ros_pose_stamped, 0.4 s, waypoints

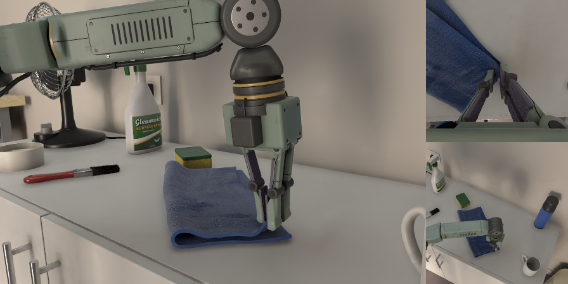R 219 -717 38, 0 -11 -99, -78 -62 6, 10. Camera -233 -536 236, 95 -22 -21, -23 -97 -2
pose: {position: {x: 0.2191, y: -0.7171, z: 0.0377}, orientation: {x: 0.901, y: -0.431, z: 0.024, w: 0.048}}
gripper: {position: 0.0103}

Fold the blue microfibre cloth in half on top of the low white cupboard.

pose: {position: {x: 0.2211, y: -0.7159, z: 0.0684}, orientation: {x: 0.899, y: -0.435, z: 0.024, w: 0.048}}
gripper: {position: 0.0362}
